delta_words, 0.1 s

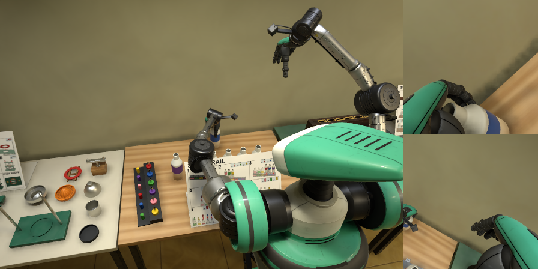R 295 444 890, 0 100 0, -7 0 100, 96, tips 15 -12 123, 21 106 124, 4 106 125, -13 107 122, -28 104 102. L 72 933 1088, 0 100 0, 3 0 -100, 48, tips 15 -14 124, 24 -77 125, 6 -77 125, -10 -40 62, -21 -40 55. Base. Camera 1049, 0 66 75, 100 0 0

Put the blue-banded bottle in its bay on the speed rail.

R near 1 L right 32 up 14 near 9 cw 3 close 15t501475495i499513498m500514497r500500497l501500499 B500500500
